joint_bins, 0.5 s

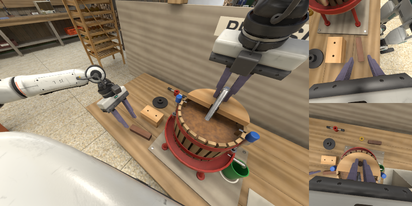R joints 126 22 -98 101 -72 90 93, 442 -69 315, 25 -7 -97, -28 -96 0, 17. L joints 57 77 -65 118 -79 74 -59, 362 259 89, -4 -40 -92, -100 9 0, 54. Torso joints 262. Base. Camera 143 31 530, 63 27 -73, 39 -92 0

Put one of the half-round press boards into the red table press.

122 129 123 136 121 121 135 0 128 128 128 128 128 128 128 107 128 128 128 128
